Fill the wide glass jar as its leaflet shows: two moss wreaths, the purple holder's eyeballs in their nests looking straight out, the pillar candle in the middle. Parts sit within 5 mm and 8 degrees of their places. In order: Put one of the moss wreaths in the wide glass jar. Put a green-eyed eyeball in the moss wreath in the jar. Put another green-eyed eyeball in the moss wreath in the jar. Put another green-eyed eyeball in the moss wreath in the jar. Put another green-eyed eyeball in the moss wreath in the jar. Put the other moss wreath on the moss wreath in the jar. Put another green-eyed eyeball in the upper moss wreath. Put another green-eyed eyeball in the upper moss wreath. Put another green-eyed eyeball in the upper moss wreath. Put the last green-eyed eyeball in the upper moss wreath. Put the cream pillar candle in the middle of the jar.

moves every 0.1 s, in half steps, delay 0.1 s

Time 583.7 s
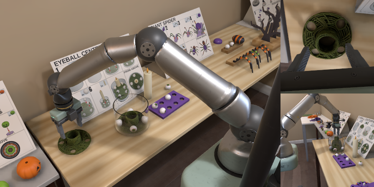C536 R424680434500600500564500576074e503581420

R500530500
R498534501
R498532501
R500524500
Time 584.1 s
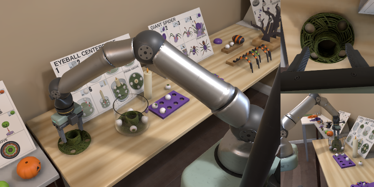C536 R423686434500600500564500577074e501584420

R500514500
R500506500
hold
hold
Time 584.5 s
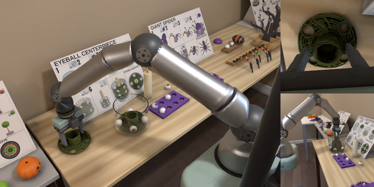C536 R423690434500600500564500577074e500585420

R500500500500500500460
R500500500500500500460
R500500500500500500460
R500498500500500500490
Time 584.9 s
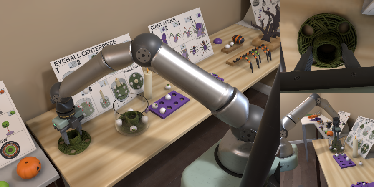C536 R423690434500600500564500577054e500585420

R500498500500500500490
R500500500500500500490
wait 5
R500490500
R503476501
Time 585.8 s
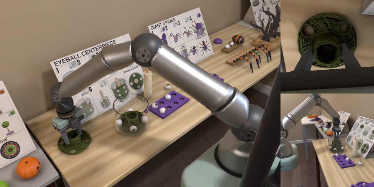C536 R423690434500600500564500577054e500585420

R511450504
R521430507500498500500
R537414513
R554412518499498498500
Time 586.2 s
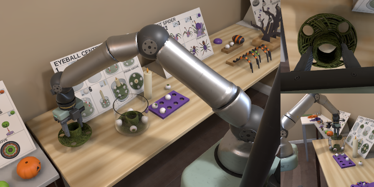C536 R427677435500600501564500577054e505579420

R570418526499498498500
R581430529500496500500
R591444531
R597458535499498498500
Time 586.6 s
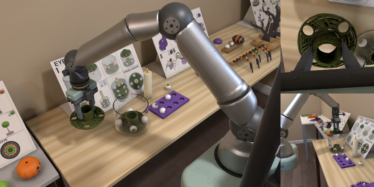C536 R443660441499600501562500579054e520564420

R601472537499498498500
R605484538
R602496535500498500500
R594504532501496497500
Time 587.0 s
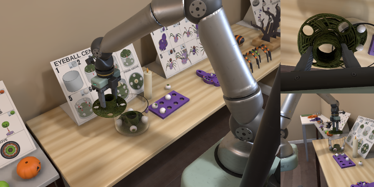C536 R465655449499600500561500579054e536553419

R570508526
R544508516
R521506507500500500500
hold
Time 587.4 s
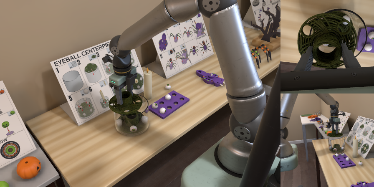C536 R479657454500600501560499580054e545549417

hold
hold
hold
R503502505
R508504512
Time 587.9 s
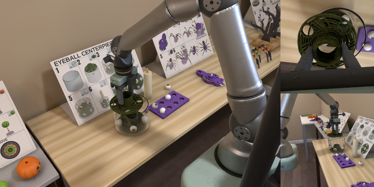C536 R479657454500600501560499580054e546549417

R513506518
R517508521
R514514520
R509520513
